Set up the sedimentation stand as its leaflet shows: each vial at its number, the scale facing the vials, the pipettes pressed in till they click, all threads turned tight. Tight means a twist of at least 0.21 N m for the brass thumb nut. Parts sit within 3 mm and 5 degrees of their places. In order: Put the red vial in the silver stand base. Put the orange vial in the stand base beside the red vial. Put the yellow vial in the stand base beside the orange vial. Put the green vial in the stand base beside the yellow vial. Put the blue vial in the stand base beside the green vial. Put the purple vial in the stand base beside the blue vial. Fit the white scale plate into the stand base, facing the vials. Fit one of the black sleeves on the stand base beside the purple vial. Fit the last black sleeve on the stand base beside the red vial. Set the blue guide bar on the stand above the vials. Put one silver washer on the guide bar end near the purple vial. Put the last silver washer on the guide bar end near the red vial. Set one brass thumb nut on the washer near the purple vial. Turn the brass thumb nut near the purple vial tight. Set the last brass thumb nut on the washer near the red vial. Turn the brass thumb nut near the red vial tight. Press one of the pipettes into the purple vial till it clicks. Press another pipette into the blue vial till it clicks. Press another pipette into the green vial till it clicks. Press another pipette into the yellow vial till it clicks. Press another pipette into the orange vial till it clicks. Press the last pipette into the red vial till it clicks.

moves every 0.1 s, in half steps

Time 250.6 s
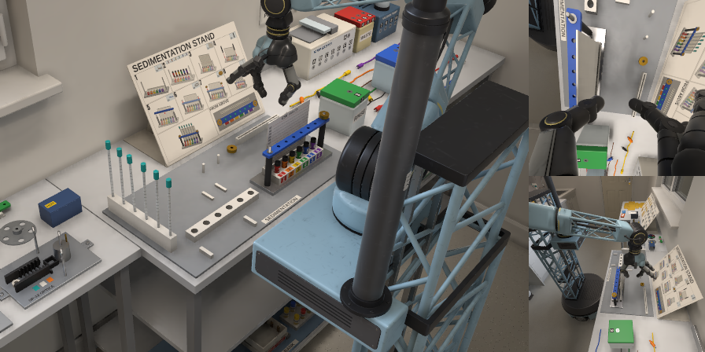C537 R518742662500600500416500555041t500466676i530624657m500531678r470622659e617639612

R464524496500462502500e481530525
R464526498500460502500e479530525
R466530498502460500500e479530523
R464530498502462500500e477534525
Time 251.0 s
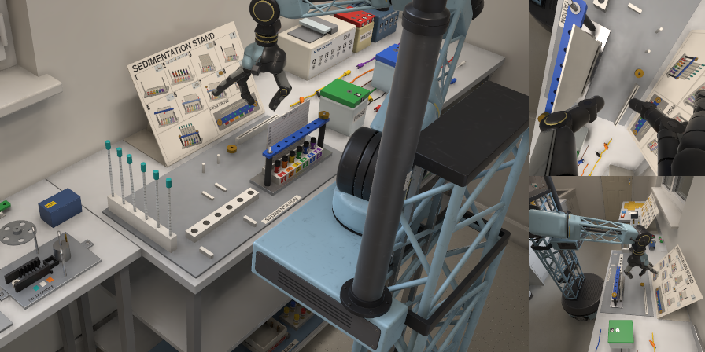C537 R511748661500600500404500530041t500466676i530624657m500531678r470622659e613645617

R464532496500462500500
R464534498500462500500
R464536498500460500500
R464536496500460500500e475538523
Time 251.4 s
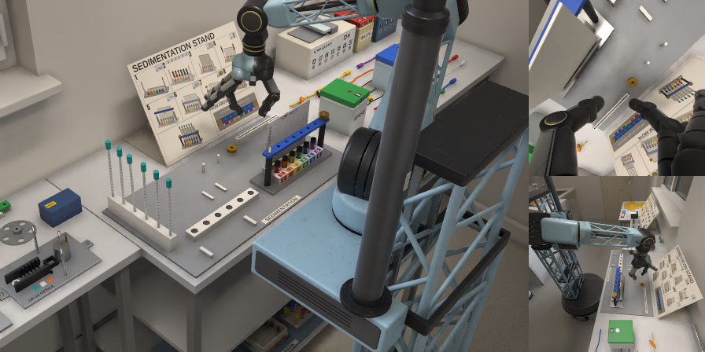C537 R504754661500600499400500502041t500466676i530624657m500531678r470622659e607651622

R466542496500460502500
R466546498502462502500
R464552498502462500500
R466556498500464500500e469542522
